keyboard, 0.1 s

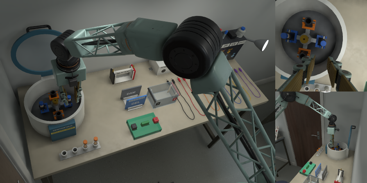R -154 962 647, -1 100 0, 90 1 43, 36. Base. Camera 1997, 13 79 60, 99 -16 0

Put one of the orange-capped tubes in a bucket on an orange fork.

> d11 s22 z3
